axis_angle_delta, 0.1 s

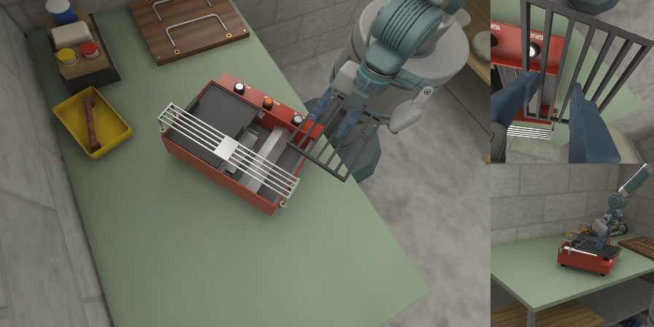R 445 172 177, 17 14 -98, -41 91 6, 55. Base. Camera 828 322 714, -25 -30 -92, -87 49 7

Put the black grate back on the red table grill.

position: 2.9 -4.9 -0.3; rotation: -0.23 -0.15 0.96 2.0; gripper: 4.5
base: 0.0 0.0 0.0
